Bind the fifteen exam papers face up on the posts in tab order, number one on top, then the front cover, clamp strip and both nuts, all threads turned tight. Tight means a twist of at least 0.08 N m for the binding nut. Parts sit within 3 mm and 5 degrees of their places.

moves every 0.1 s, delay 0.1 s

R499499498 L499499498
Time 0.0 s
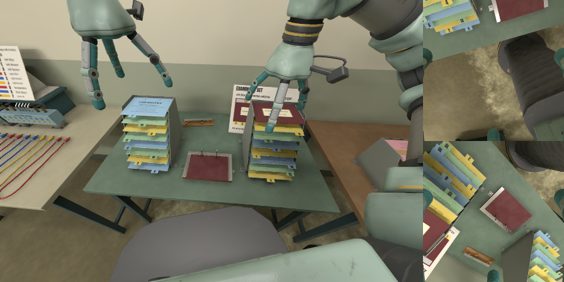C547 R534554326500600500401500485142t500418647i571541647m429541647e596523309 L448536324500600500599500515142t500582647i571459647m429459647e396498282 E491547

B496502496
B486507487
B473515474
L499497492 B460522463
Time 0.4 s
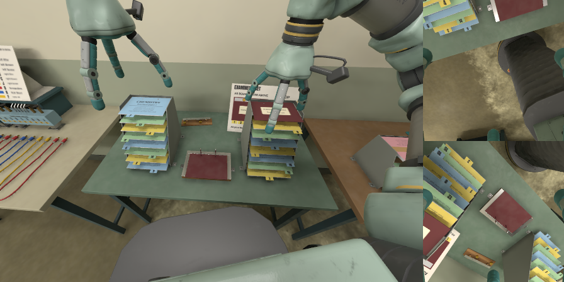C548 R534555325500600499401500485142t500418647i571541647m429541647e595523308 L448537323500600499599500515142t500582647i571459647m429459647e395498280 E491547

B451527454
B447529450
B448529450
B452526455
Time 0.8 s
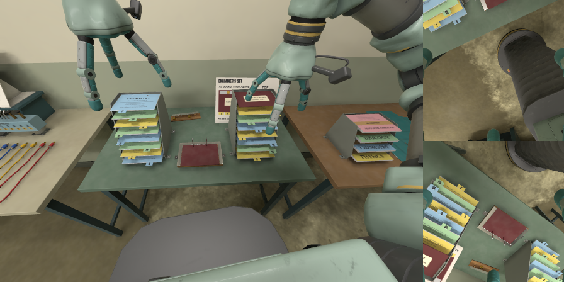C547 R534554325500600501401500485142t500418647i571541647m429541647e595523315 L448536323500600500599500515142t500582647i571459647m429459647e394498283 E491547

R499502508 B461521463
B474514475
B488507488
hold
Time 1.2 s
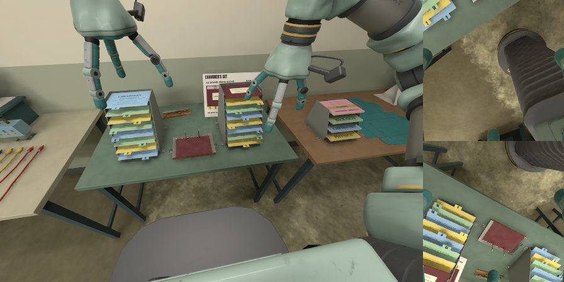C547 R534554327500600500401500485142t500418647i571541647m429541647e596524313 L448536326500600500599500515142t500582647i571459647m429459647e397499285 E491547

hold
hold
hold
hold
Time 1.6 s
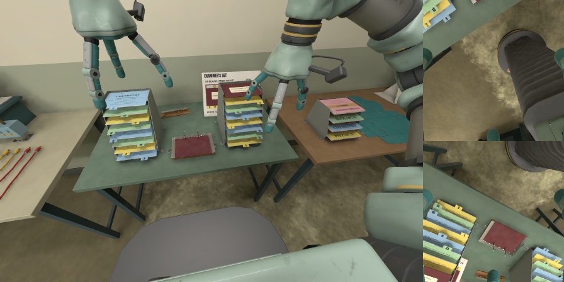C548 R534555326500600499401500485142t500418647i571541647m429541647e596523308 L448537324500600499599500515142t500582647i571459647m429459647e396498281 E491547

hold
hold
hold
hold
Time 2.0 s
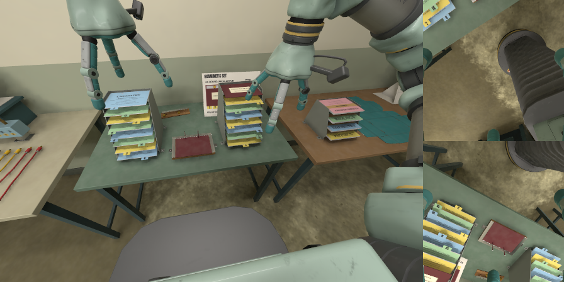C547 R534554326500600500401500485142t500418647i571541647m429541647e596523309 L448536324500600500599500515142t500582647i571459647m429459647e396498283 E491547

hold
hold
hold
hold
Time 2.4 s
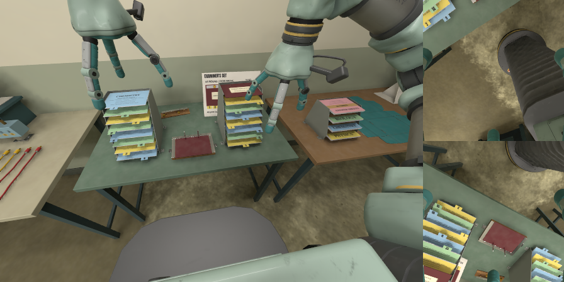C547 R534554326500600500401500485142t500418647i571541647m429541647e596523308 L448537324500600500599500515142t500582647i571459647m429459647e396498282 E491547

R499497498 L499497498
R499491499e499492501 L499491499e502493502
R499482500e498483501 L500482499e502484502
R499472499e498474501 L500472499e502475501
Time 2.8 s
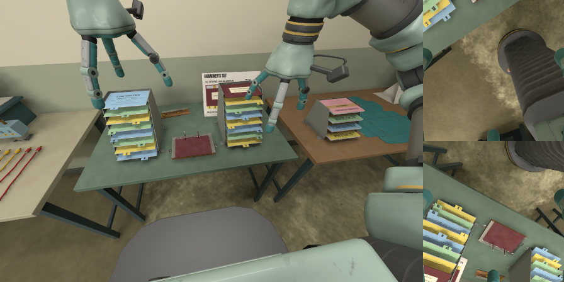C547 R534554326500600500401500485142t500418647i571541647m429541647e596524309 L448536324500600500599500515142t500582647i571459647m429459647e396498282 E491547

R500467498e498470501 L500467498e503470501
R500468497e499470501 L499468498e502471501
R500473498e499474502 L499474498e500475503
Re500483502 Le499483504
